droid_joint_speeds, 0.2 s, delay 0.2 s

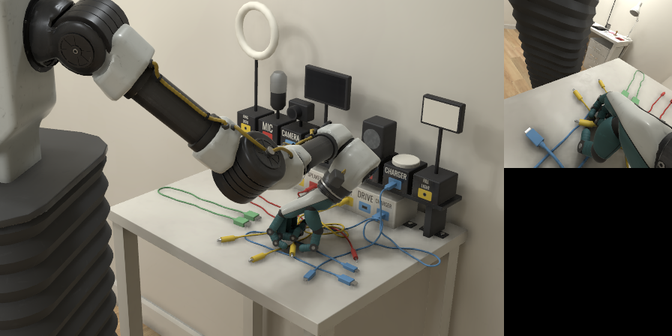R joints 11 45 67 78 -108 -92, 278 -461 4, -33 2 -94, 6 100 0, 12, tips 17 28 106, 18 66 108, 7 44 75, -10 40 66, -22 39 60. Torso joints 422. Base. Camera -1090 -732 809, 88 23 -41, 26 -97 1

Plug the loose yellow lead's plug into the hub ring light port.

[0.00, 0.00, -0.01, 0.00, 0.00, 0.00, 0.87, 0.000, 0.000, 0.000, 0.000, 0.000, 0.000, 0.000, 0.000, 0.000, 0.000, 0.000, 0.000, 0.000, 0.000, 0.000, 0.000, 0.000, 0.000, 0.00]
